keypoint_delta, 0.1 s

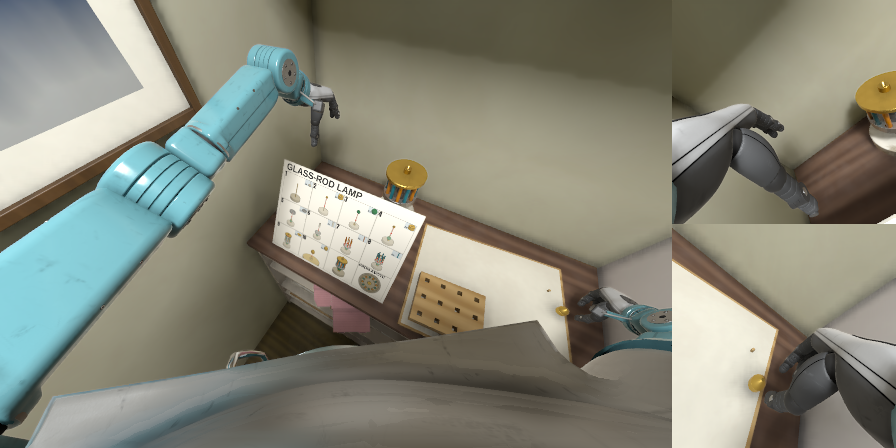R 670 634 158, 0 100 0, 64 0 77, 20, tips 15 22 124, 15 71 126, 6 43 74. L -29 345 557, 10 99 12, -47 15 -87, 96, tips 15 12 123, 21 -106 124, 4 -106 125. Base. Camera 701, 0 82 57, 100 0 0

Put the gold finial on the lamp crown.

R500503501t500500500i500500500m500500499 L500500500
